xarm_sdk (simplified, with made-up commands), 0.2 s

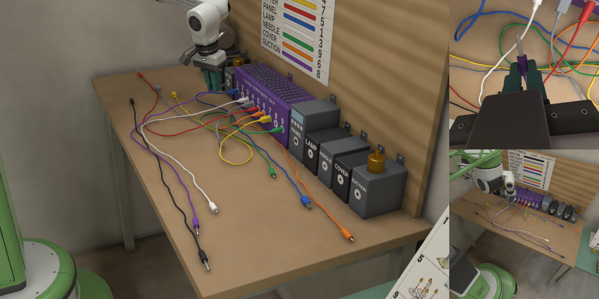R 632 68 963, 16 10 -98, 49 -87 0, 13. Base. Camera 121 -1336 1553, 32 82 -48, 93 -37 -2
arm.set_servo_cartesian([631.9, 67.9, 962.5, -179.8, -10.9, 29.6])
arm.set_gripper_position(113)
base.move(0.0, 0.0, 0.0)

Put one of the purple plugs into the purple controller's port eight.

arm.set_servo_cartesian([637.4, 12.7, 959.2, -179.8, -10.9, 22.6])
arm.set_gripper_position(3)
